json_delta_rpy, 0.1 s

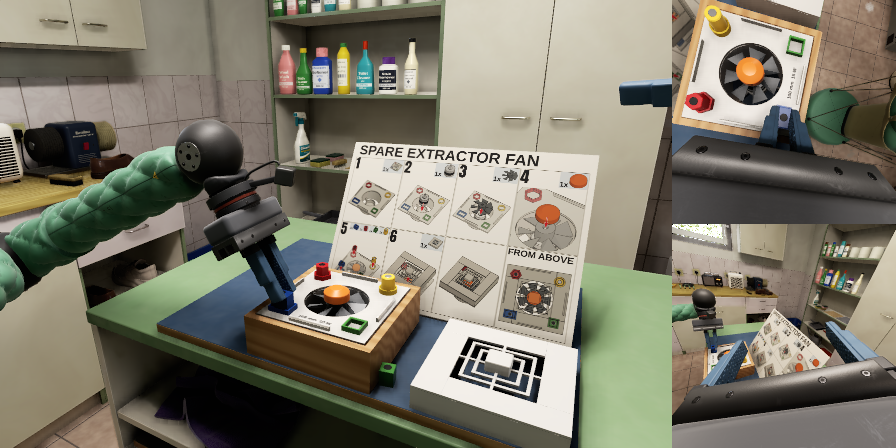R 691 -211 1265, 35 93 -7, 88 -30 37, 110. L 522 165 988, 8 -49 -87, -99 -15 0, 15. Camera 134 -225 1263, 76 57 -32, 60 -80 -2

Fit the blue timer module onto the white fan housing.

{"left": {"position": {"x": -0.1, "y": 0.0, "z": -2.0}, "grip": 0.00}}
